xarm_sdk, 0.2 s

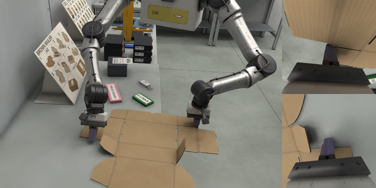R 719 -82 20, 46 12 -88, 26 -96 1, 0. L 435 278 5, 0 1 -100, 26 -96 0, 0. Base. Camera 1438 373 762, -80 -29 -53, -37 93 5
right.set_servo_cartesian([719.1, -81.9, 20.2, 179.4, -28.1, 15.6])
right.set_gripper_position(0)
left.set_servo_cartesian([435.1, 278.2, 5.3, -179.8, -0.3, 15.3])
left.set_gripper_position(0)
base.move(0.0, 0.0, 0.0)

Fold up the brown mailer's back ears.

right.set_servo_cartesian([721.8, -104.9, 20.3, 178.9, -27.0, 15.4])
right.set_gripper_position(4)
left.set_servo_cartesian([441.2, 257.9, 5.3, -179.8, -0.3, 14.8])
left.set_gripper_position(4)
base.move(-0.1, 0.0, 0.0)
